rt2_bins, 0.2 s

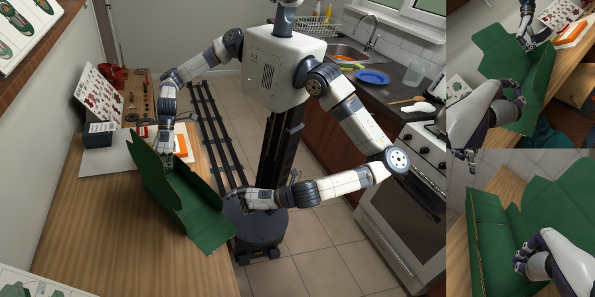R 547 -35 955, 6 7 -100, 64 76 9, 0, tips 15 41 125, 21 51 126, 4 50 125, -12 51 122, -28 53 109. L 450 282 937, 21 -29 -93, -58 74 -35, 0, tips 33 -78 94, 28 -110 121, 5 -40 64, -10 -37 59, -22 -38 54. Base. Camera 886 635 1654, -52 -57 -64, -77 64 5

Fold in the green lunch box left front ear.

0 129 141 101 128 129 123 255 128 128 128 128 128 128 128 128 128 128 128 128 128 128 128 112 124 112 124 122 103 255 128 128 128 128 128 128 128 128 128 128 128 128 128 128 128 128 128 128
